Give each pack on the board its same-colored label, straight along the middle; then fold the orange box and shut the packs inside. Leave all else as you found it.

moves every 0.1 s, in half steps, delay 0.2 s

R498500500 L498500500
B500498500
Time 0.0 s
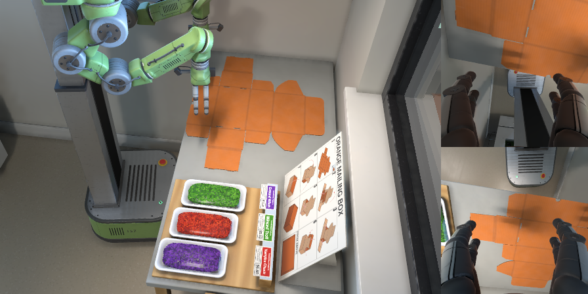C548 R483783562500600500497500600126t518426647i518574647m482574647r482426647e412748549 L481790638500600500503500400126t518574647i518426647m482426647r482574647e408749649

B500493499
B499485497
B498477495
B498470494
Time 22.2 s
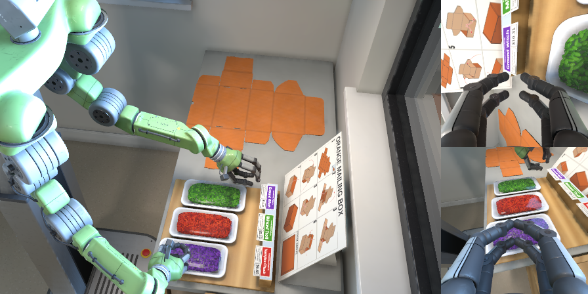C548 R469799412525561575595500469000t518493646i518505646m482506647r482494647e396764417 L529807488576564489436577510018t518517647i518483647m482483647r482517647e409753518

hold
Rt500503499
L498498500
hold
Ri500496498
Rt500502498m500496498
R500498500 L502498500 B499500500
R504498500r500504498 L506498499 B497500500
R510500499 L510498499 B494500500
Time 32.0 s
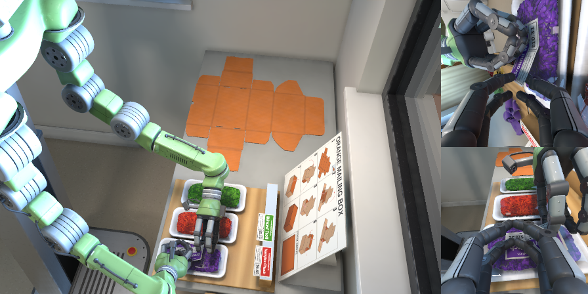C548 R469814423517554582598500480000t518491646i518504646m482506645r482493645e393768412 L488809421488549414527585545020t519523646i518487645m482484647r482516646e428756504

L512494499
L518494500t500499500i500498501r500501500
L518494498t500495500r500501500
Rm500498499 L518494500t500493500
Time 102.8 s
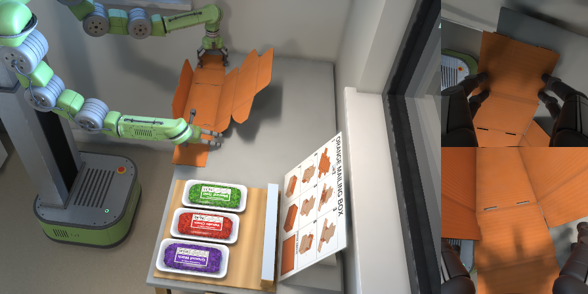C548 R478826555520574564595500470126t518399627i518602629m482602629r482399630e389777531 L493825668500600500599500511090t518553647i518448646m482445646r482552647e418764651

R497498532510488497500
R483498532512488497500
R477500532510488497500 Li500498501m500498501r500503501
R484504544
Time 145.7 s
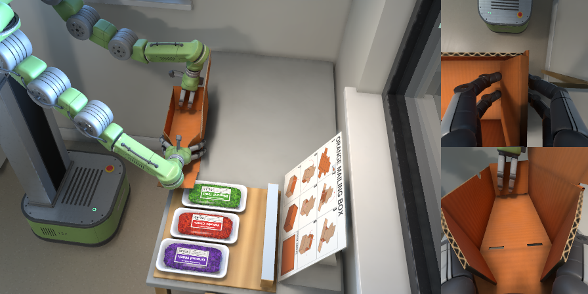C548 R466821539512539591599501487126t518417641i518576643m482580643r482424644e396761512 L466820598480598503511500599031t519518647i518471646m482469647r482518647e405767621

Lt500499499i500503499m500502499r500498499
Lt500491496i500517495m500516496r500486494
Rr500507503 Lt500483492i500528490m500528491r500475487
Lt500479489i500531487m500531488r500469483
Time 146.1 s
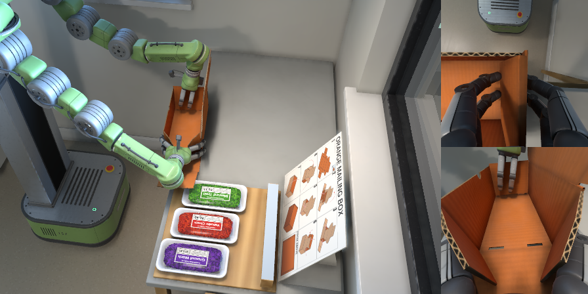C548 R466821539512539591599501487126t518416641i518576643m482580643r482424644e396761512 L466820599480598503511500599027t519515647i518471647m482469646r482515647e405767621

L498496498498500500500t500483491i500518493m500520492r500474485
Lt500483492i500516494m500516494r500474486
hold
Lm500517493
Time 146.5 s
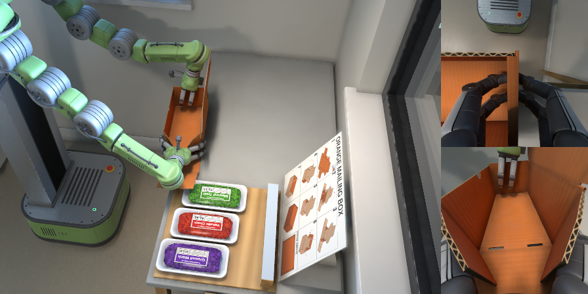C548 R466821538512539591599501487126t518416641i518577643m482580643r482423644e396760511 L466821599479598503511499599004t519506643i518487642m482487641r482507643e405767621

Ri500494503r500505502 Li500517493
Rt501500500i500499501r500501501
Rt500499499i500501500m500501499r500499500
Rt500498499i500501500m500502499r500499500 Lm500518491
Rt500498498m500503498r500498500
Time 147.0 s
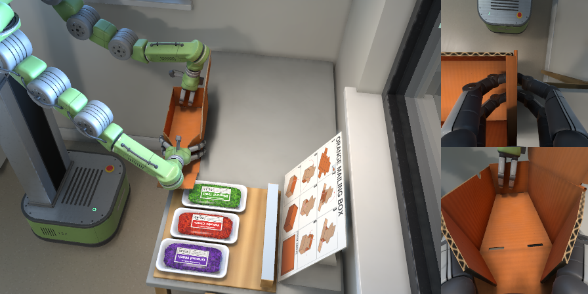C548 R466821538512539591599501487126t519416640i518579642m482581643r482422644e396760511 L466820599479598503511500599004t519505644i518486643m482487642r482506644e405767621

Rt500497498i500500501m500503498r500498500
Rt500496497i500503500m500504497r500495497
Ri500505498m500502499r500494496
Rm500500501r500496497 Li500517493m500520490
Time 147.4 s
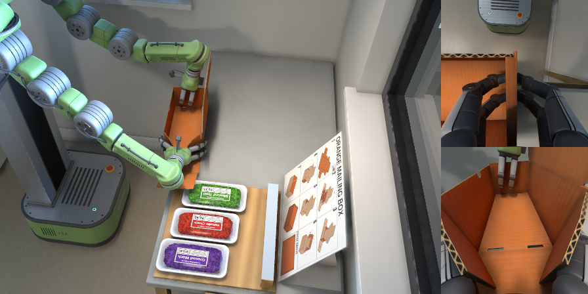C548 R466821539512539591599500487126t518412638i518583641m482584641r482419643e396761511 L466820599479598503511500599004t519505644i518486643m482487642r482506644e406767621

Rt500501501i500495502m500499500r500503501
Rt500507504i500485507m500491504r500513506
L496498498t500488494i500513496m500516492r500480489
Ri500489505 L496504498t500492496i500507498m500511495r500484492
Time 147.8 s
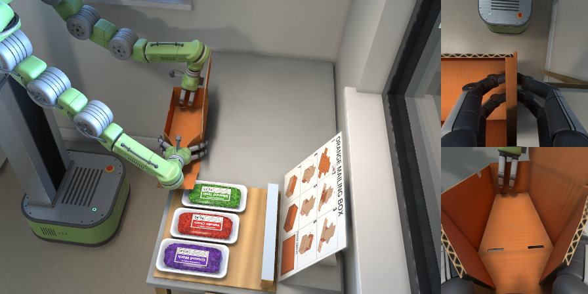C548 R466821539512539591599500487126t518413638i518583641m482582641r482420643e396761512 L466820599479598503511500599004t519505644i518486643m482487642r482506644e406767621

Ri500490504 L498508498t500494497i500503500m500508496r500488494
Rt500501501 L498512500t500496498i500501501m500506498r500490496
Ri500489505m500496502r500508503 L498518500t500497498i500499501m500504498r500492496
Rt500502501i500489505m500494502 L498522498t500498499m500503499r500493497
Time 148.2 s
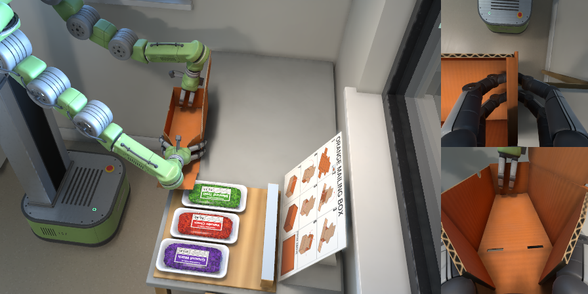C548 R466821539512539591599500487126t518416640i518581642m482579643r482422644e396761512 L466821599480598502512500599005t519506644i518485644m482486642r482506644e406767621

Ri500488505r500509503 L498522498m500503499r500495498
Rt500501500i500491504m500497501r500506502 L496520498t499498500m500502500
Rt500498499i500494503m500501500r500503502 L494516499t499499500i500499500r500496499
Ri500496502m500502499r500502501
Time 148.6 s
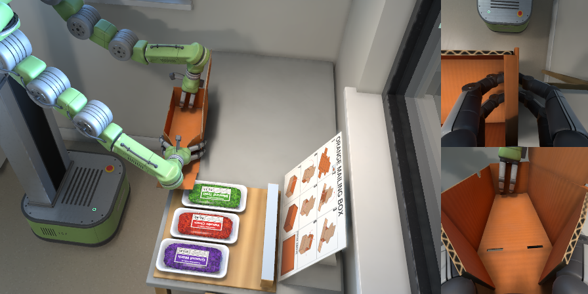C548 R466821539512539591599501486126t518416640i518580642m482578643r482422644e396761512 L466824599480598502511500599007t519506644i518483645m482485642r482506644e406768621

Rt500498499i500497502m500502499r500501501 Lm500502500
Ri500497501m500502499 Lt500499500i500503499m500501500r500496499
Ri500497502m500503499r500501501 Lr500497499
Rt500499500r500501501 L494512501i500502499m500499500
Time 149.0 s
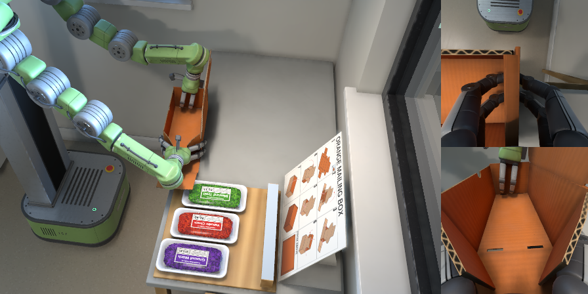C548 R466821539512539591599501486126t518414639i518582642m482580642r482421643e396761512 L467824599481598502511500599008t518507645i518483645m482485643r482507644e405768621

Ri500495503m500499500r500503501 L494516501t501500500i500499500m500498501r500499500
Rm500499500 L494522501t500501500m500497501
Ri500495503m500500499r500502501 L492526501t500498500i500501500m500498502r500497500
Ri500495502m500502499 L490530501t500498500r500497500
